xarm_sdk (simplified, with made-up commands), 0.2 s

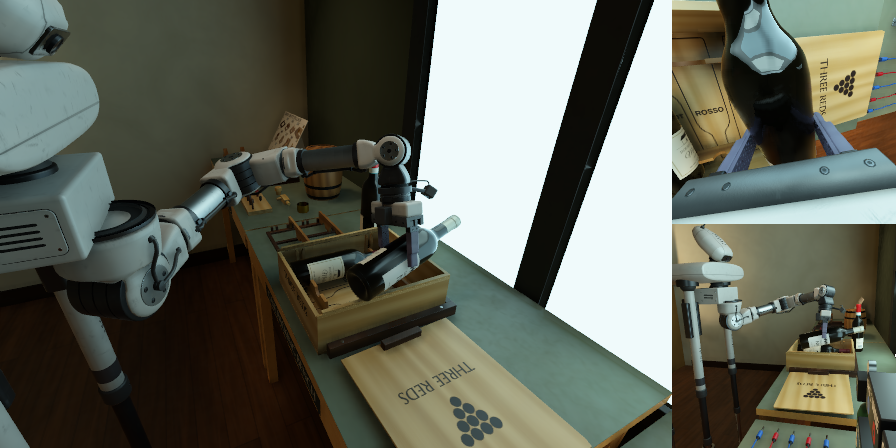R 737 13 195, -3 -30 -95, 19 -94 29, 74. Base. Camera 377 -508 576, 34 83 -44, 92 -38 1
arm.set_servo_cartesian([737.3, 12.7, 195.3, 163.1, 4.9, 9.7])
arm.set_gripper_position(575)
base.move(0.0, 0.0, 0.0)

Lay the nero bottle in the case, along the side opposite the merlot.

arm.set_servo_cartesian([700.9, 40.9, 187.5, 154.9, 11.4, 1.5])
arm.set_gripper_position(498)
